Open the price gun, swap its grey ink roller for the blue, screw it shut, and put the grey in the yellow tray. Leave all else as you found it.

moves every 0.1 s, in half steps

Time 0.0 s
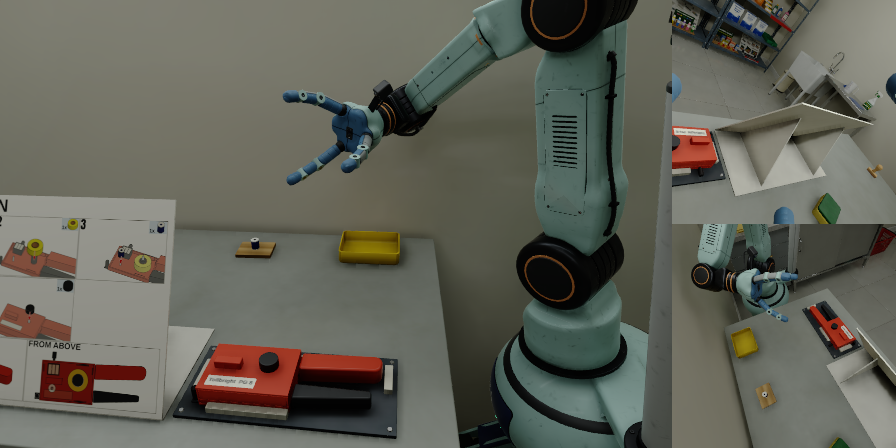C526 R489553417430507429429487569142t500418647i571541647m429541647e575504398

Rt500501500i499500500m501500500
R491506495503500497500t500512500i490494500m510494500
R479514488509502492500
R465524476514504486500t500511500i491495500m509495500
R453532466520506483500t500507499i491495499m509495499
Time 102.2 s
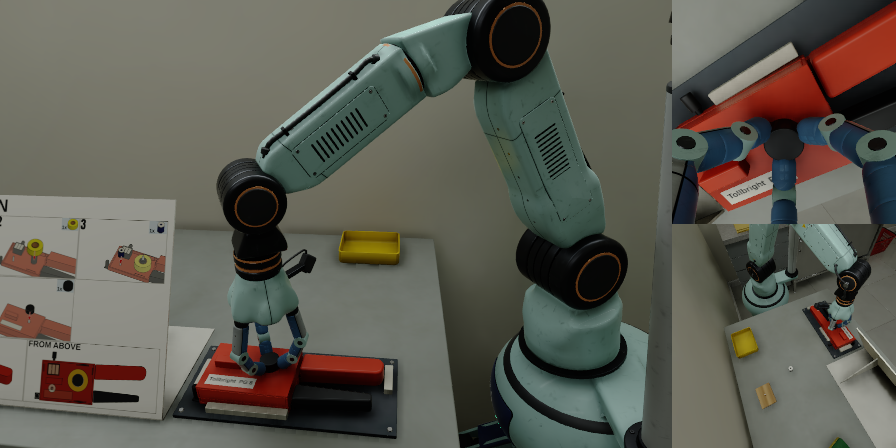C526 R474616368500600500527500404021t500481646i516510646m484509646e548513394

R500500500499604502500
R501500498499606502500
R500500500500606500500
R500500500500606500500
R500500500499606502500
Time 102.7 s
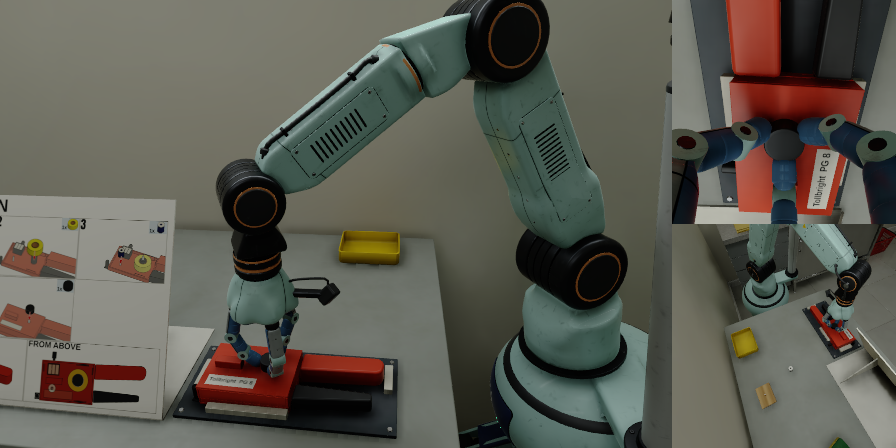C526 R474616368500600500434500425021t500482646i516510646m484509646e548513394

R500500500499606502500
R500500500499604502500
R500500500500604500500
R500500500500604500500
R500500500499606502500
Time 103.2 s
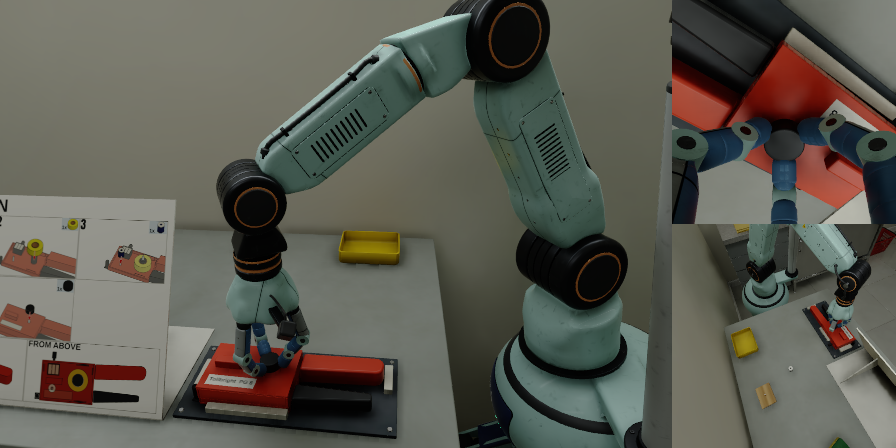C526 R474616368500600500401500515021t500482646i516510646m484510646e548513394

R500500500499606502500
R500500500500604500500
R500500500500604500500
R500500500500606500500
R500500500500606500500i480487488m520490489
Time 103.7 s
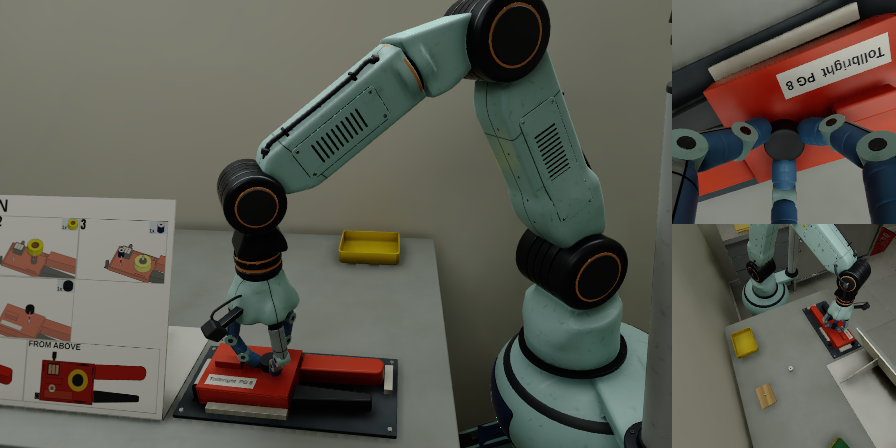C526 R474616368500600500460500591021t500482646i516510646m484510645e548513394

R500500500500604500500
R500500500500606500500
R500500500500604500500
R500500500500604500500t500514493i481491490m515491491
R500500500500582500500t500512495i484493492m511492494
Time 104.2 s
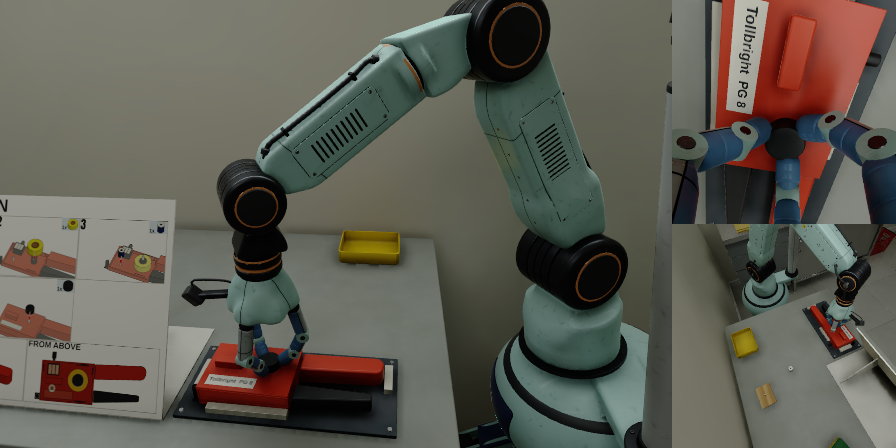C526 R474616368500600500554500584021t500482646i518507646m487512645e548513394

R499500502500540500500i482495492m509489494
Rt500513494i479496491m510486493
Rt500515493i477496489m512484491
Rt500517491i475496487m514482489
Rt500509496i487497494m508492495
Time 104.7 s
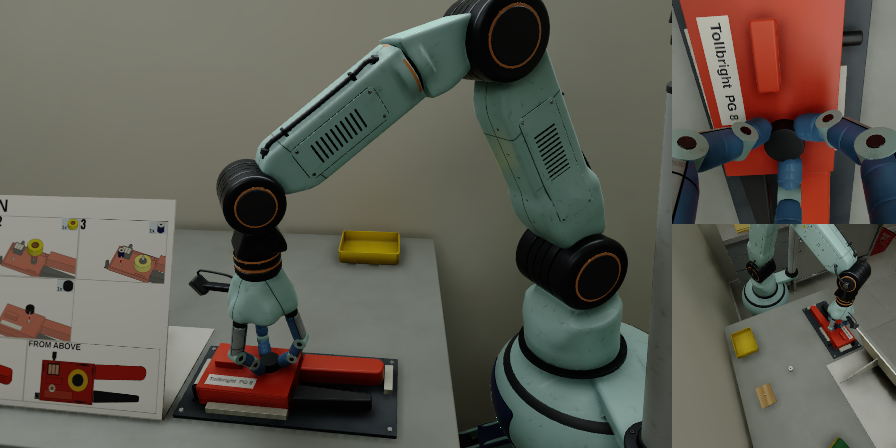C526 R474616368500600500568500573021t500482646i517506646m486513645e548513394

Rt500499500i501499500m501500500
Rt500498500i503501500m499502500
Rt500496500i504502500m497502500
Rt500495500i504504500m494501500
Rt500495500i503505500m492500500
Rm495498501
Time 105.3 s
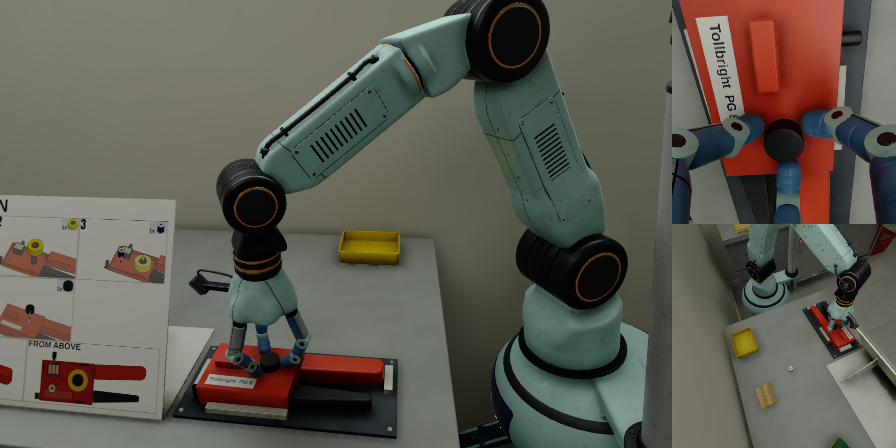C526 R474616368500600500568500573034t500475646i523510646m480515646e548513394

Ri500503500
Rm499499500
Rm499499500
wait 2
R500486500t500502500i498499500m502499500
R502472504502500501500t500507498i491496497m509495497
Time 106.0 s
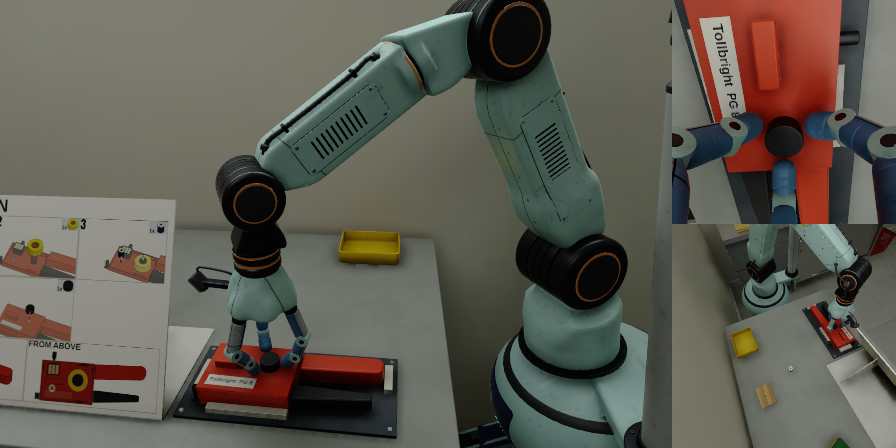C526 R474615368500600500568500573035t500474646i522512646m478513646e548513394

R505470519502502504500t500503499i497499499m504498499
R507478542501502508500t500509497i489494496m511494496
R506488568503500513500t500497501i504502502m496502502
R508496584505500512500i504502502
R506500593504502514500
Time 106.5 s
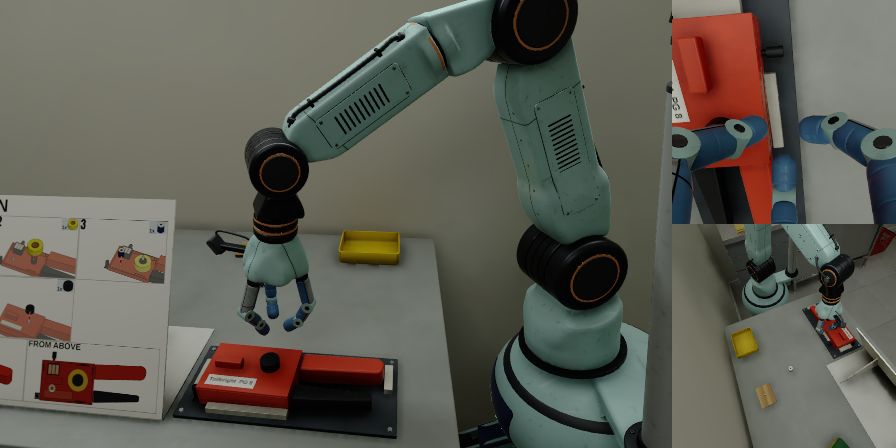C526 R475610385490600502569505573028t500477646i519511646m481511646e557509399

R503500596504502514500t500498501
R498500597504502514500
R490500593504502514500
R483500595506502515500
R477500593506502515500
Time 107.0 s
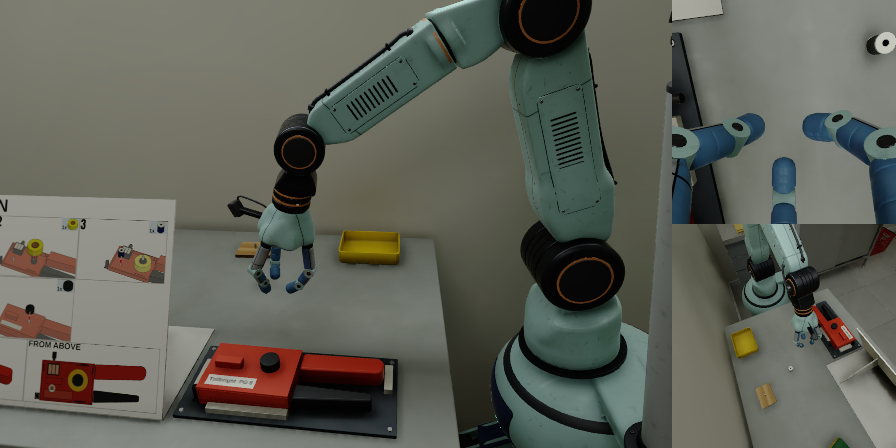C526 R472610411477597505569513572031t500476646i521512646m479512647e563507402

R471500591507502514500
R467500590507502514500
R466506581506500515500
R469514568504500514500
R479526545504502511500
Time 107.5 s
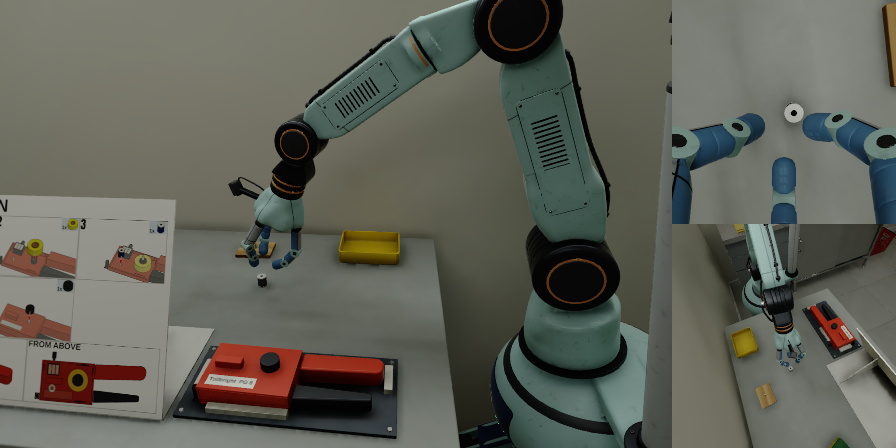C526 R464612433465593509568519571031t500476646i521512646m479512647e559508406

R491536521504502508500
R498524506
hold
hold
R497514500
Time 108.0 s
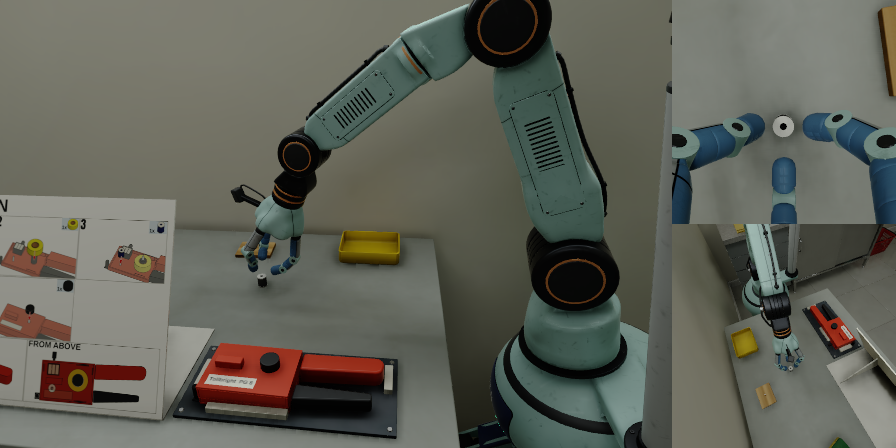C526 R463616434463592510567519571031t500476646i521512646m479512647e556509407

R494528501
R494530501
R496526502
R496522502
R496520502
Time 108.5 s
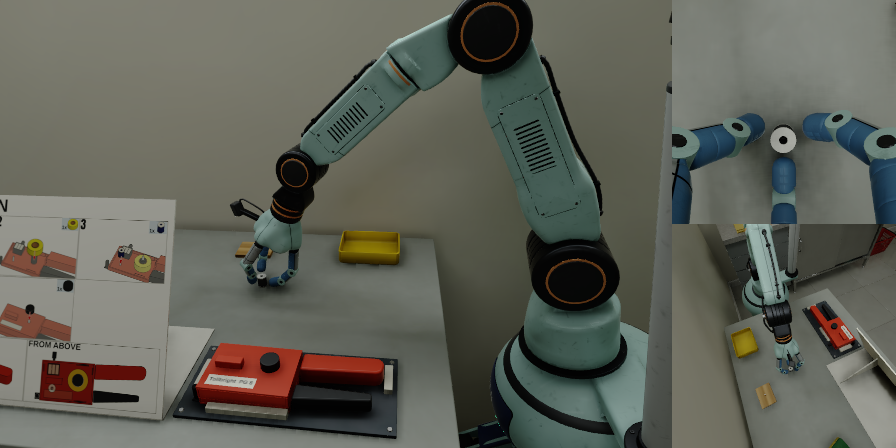C526 R461623435463592510567519571031t500476646i521512646m479512647e551512408

R497512500
hold
hold
Rt500511500i490495500m508495501
Rt500504499i495498499m503498499
Rt500510496i488493495m511493495
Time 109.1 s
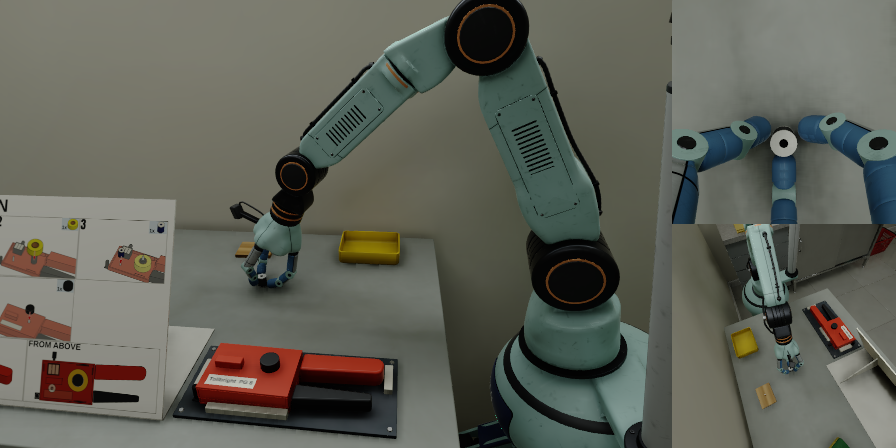C526 R461624435463592510567519571019t500483647i516509647m485509647e550512408

Rt500515493i481489489m519489489
Rt500516493i481489489m519489489
Rm516491491
R500490500
R500470500
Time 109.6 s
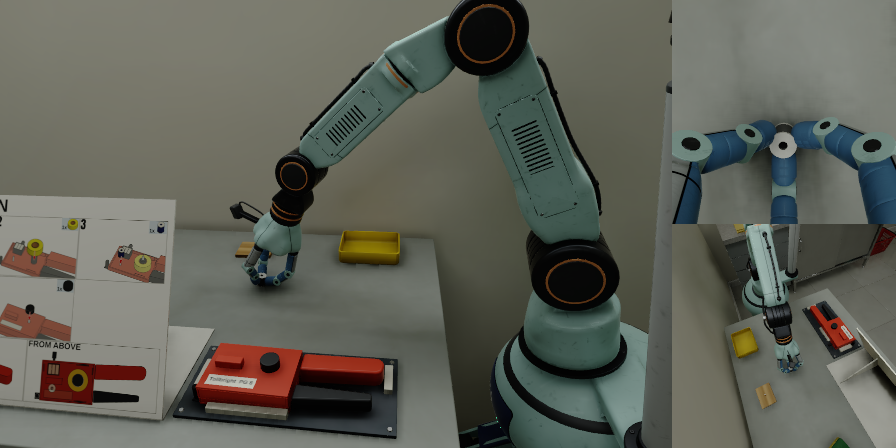C526 R461624435463592510567519571012t500485645i512508645m489506644e551512408

R513454506i484489490
R533448517501500496500
R555458528501498493500
R576480540500498490500
R589496546500498487500
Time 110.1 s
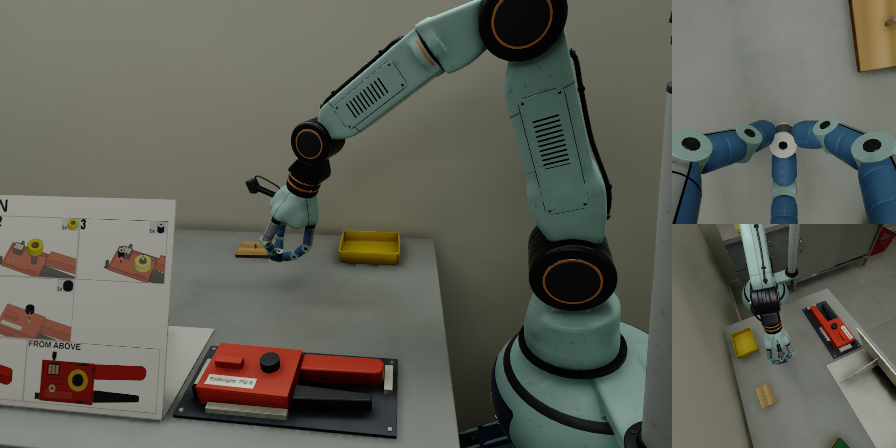C526 R473613441466594510567516572012t500485645i512507645m489507644e562507406

R594500547502498486500
R594500547502498486500
R593500548502498486500
R593502548502500486500
R591502547503500484500
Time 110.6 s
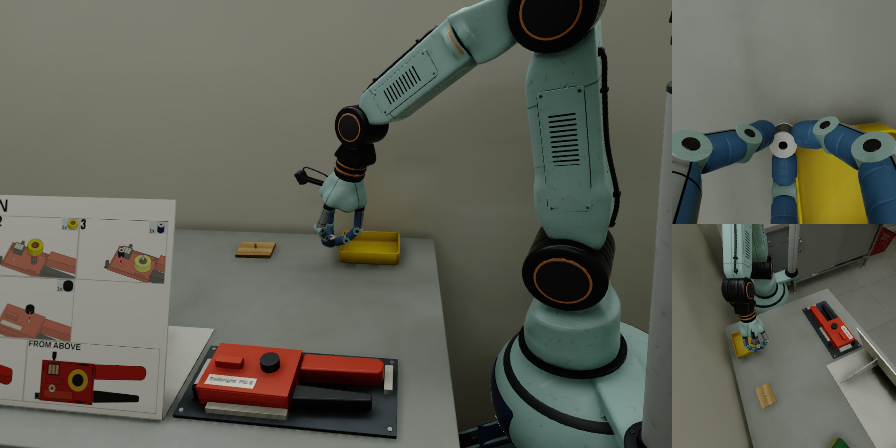C526 R498613454477597510568508573012t500485645i512507645m489507644e571505402

R588502544503498484500
R577502538502498486500
R560504531502498488500
R542510522
R525510513
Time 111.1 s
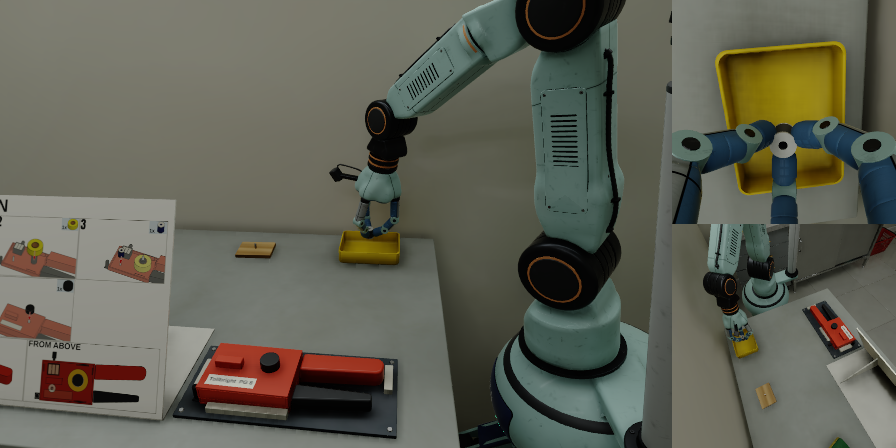C526 R517614463486598511567501575012t500485645i512507645m489507644e573504401

hold
hold
hold
R496514502
R495526503
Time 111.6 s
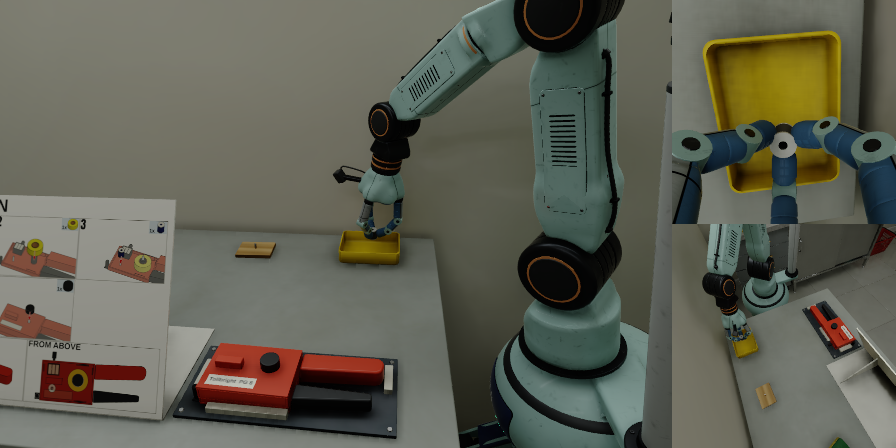C526 R518616464487598512567500575012t500485645i512507645m489507644e572504401

R495530503
R496528502
R496526502
R497522503
R497512503
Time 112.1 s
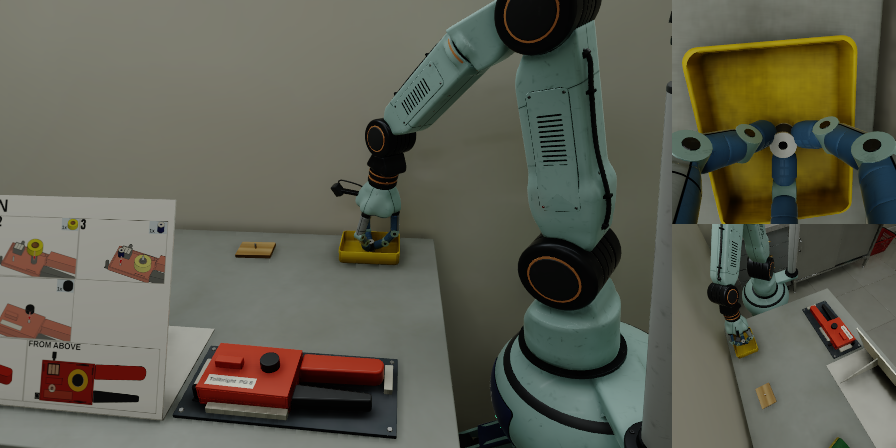C526 R517623465487598512567500575012t500485645i512507645m489507644e568505406

hold
hold
Rt500511495i488491493m511493494
Rt500504498i496497498m504497498
Rt500499500i501500500m499500500
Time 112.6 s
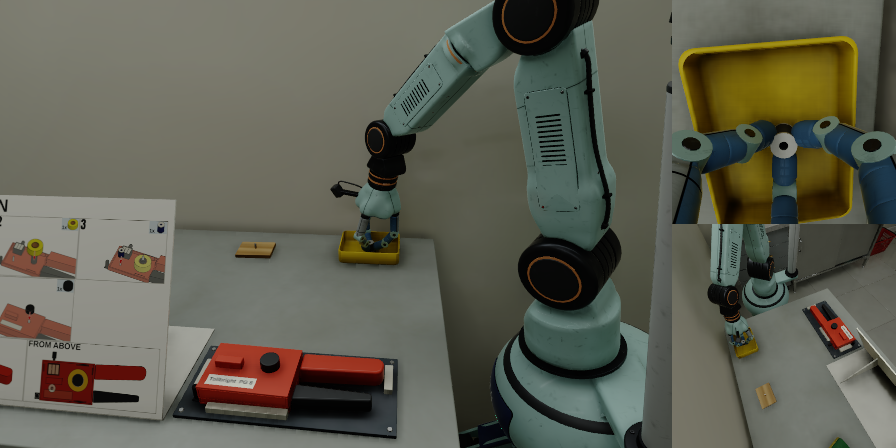C526 R517623465487598512567500575012t500485645i513508645m489507645e568505406

Rt500497500i502502500m497501500
Rt500495500i503502500m496502500
hold
Ri502501500
Rt500498501i503501501m497502501
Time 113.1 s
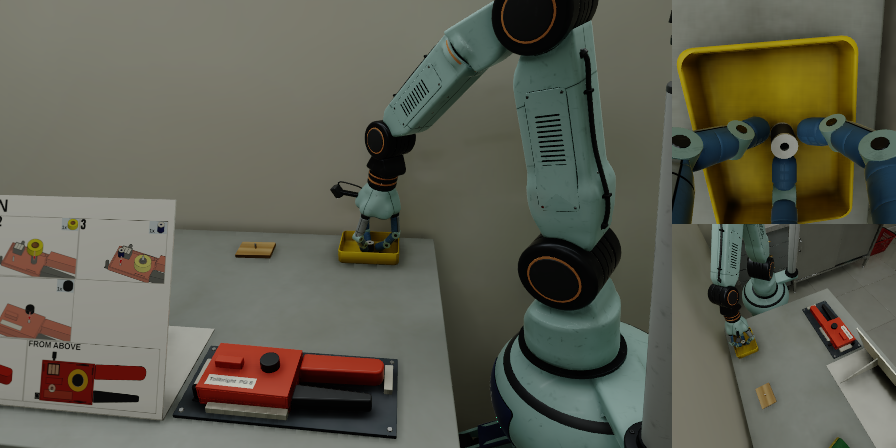C526 R517624465487598512567500574022t500480645i516510645m485509645e568506406

Rt500498501i503501501m496502501
Rt500498501i503501501
Rm497501501
Rt500499500
hold
R500496500t500493500i506504500m494504500
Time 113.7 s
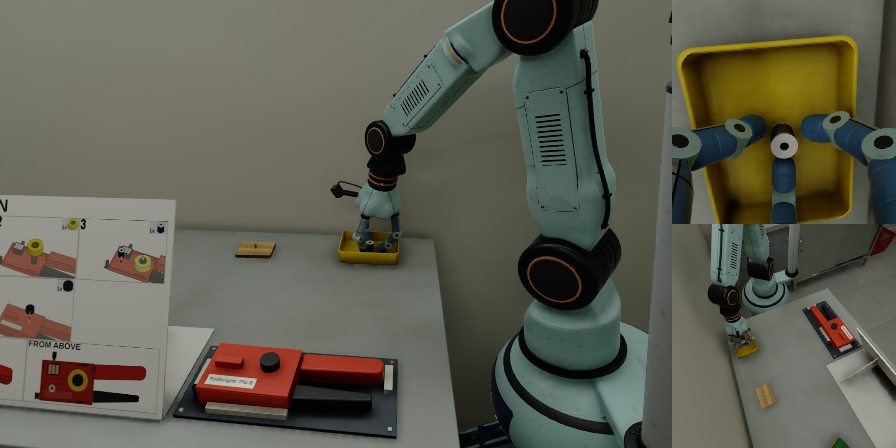C526 R517623465487598512567500574028t500478646i519511646m481511646e568506406

R501478498t500481500i516509500m484509500
R503454497t500471500i526515500m475515500
R502434491t500466500i531518500m470518500
R498420483m477513500
R491420467
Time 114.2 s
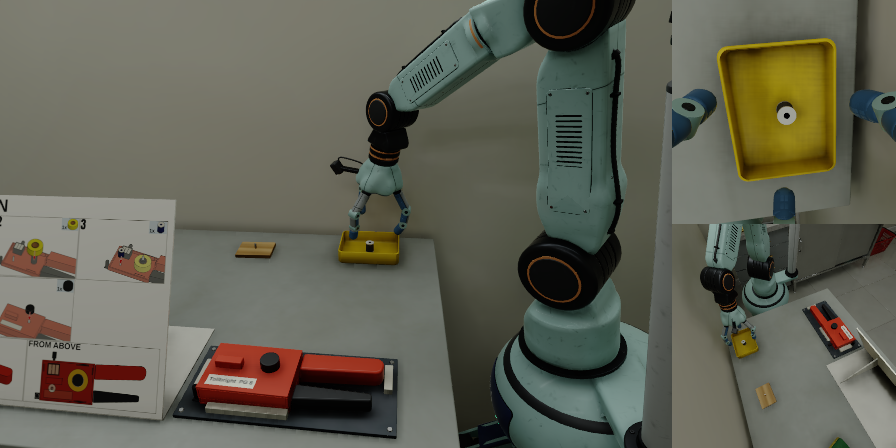C526 R517607462487598512567500575104t500439647i552530647m449530647e575504399

R483428449
R477436437
R475442430
R474448434
R476454441
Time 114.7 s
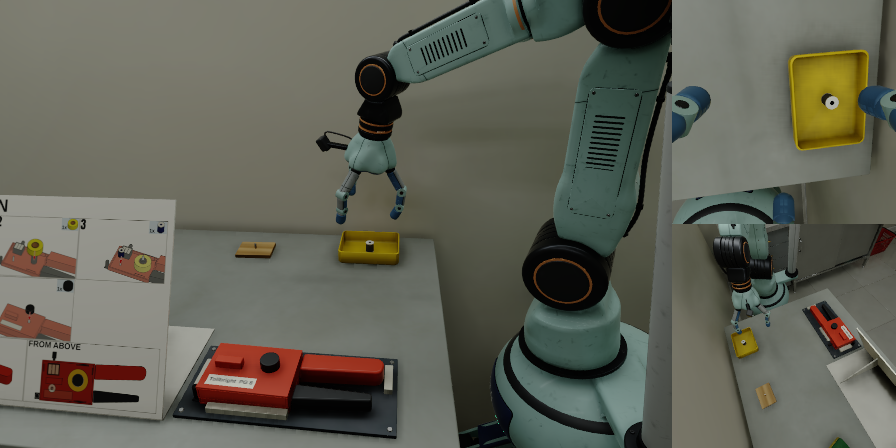C526 R510591445487598512567499575109t500437646i555532646m446531647e588503391

R481464453
R487474466
R493486481
hold
hold
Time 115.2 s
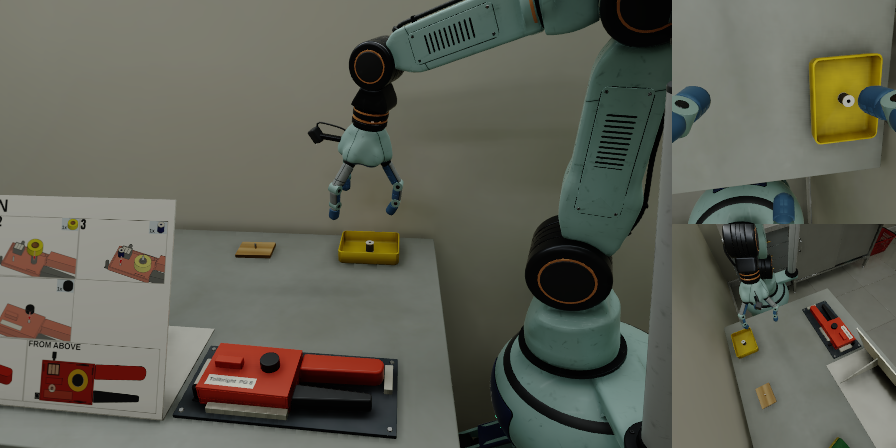C526 R508586439487598512567500575110t500437646i555532646m446531647e592503392

hold
hold
hold
hold
hold
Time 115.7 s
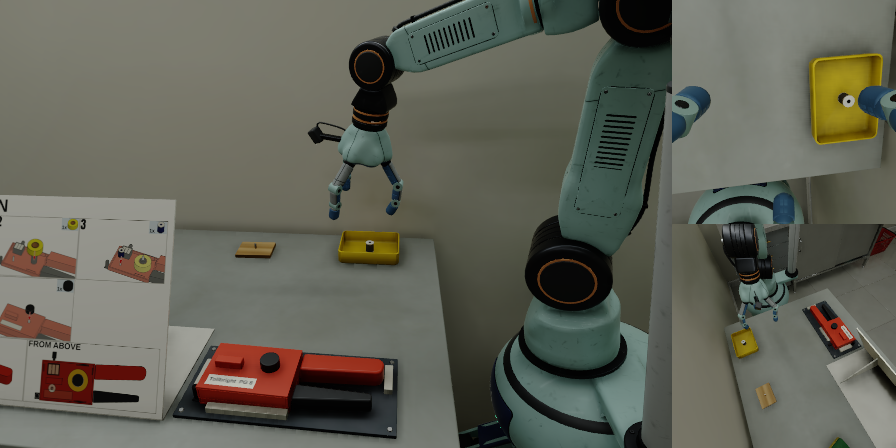C526 R508586439487598512567500575110t500437646i555532646m446531647e592503392

hold
hold
hold
hold
hold
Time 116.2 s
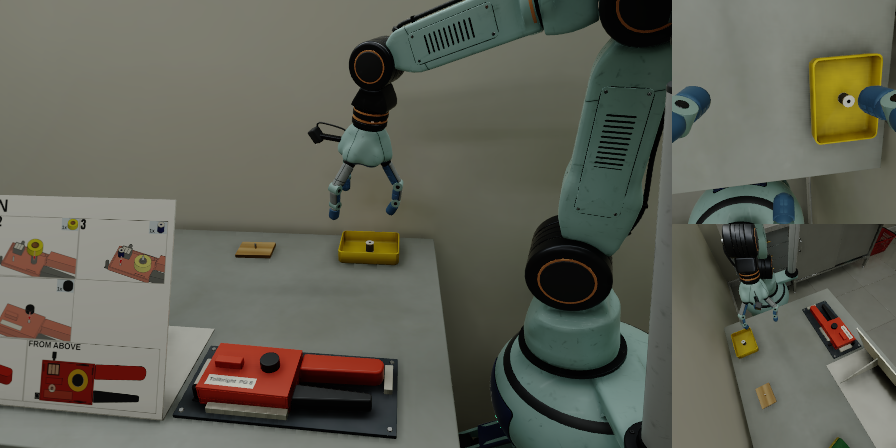C526 R508586439487598512567500575110t500437646i555532646m446531647e592503392

done
